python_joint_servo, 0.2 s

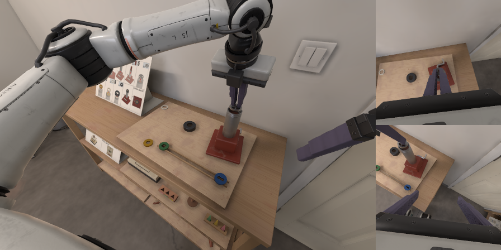R joints 101 52 -64 128 -84 104 66, 399 -189 241, 38 7 -92, 17 -98 0, 128. L joints 104 17 -82 86 -100 88 57, 568 19 223, 44 -10 -89, -22 -98 0, 9. Torso joints 344. Base. Head 21 41. Camera 149 30 461, 71 27 -65, 35 -94 0
right.servo_j([1.766, 0.914, -1.112, 2.228, -1.462, 1.817, 1.145])
right.gripper.move(0.128)
left.servo_j([1.812, 0.303, -1.430, 1.509, -1.750, 1.539, 0.986])
left.gripper.move(0.009)
torso.move(0.344)
base.move(0.000, 0.000, 0.000)
head.move(0.360, 0.713)

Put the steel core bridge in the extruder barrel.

left.servo_j([1.799, 0.308, -1.437, 1.522, -1.762, 1.528, 0.995])
left.gripper.move(0.000)
head.move(0.361, 0.713)
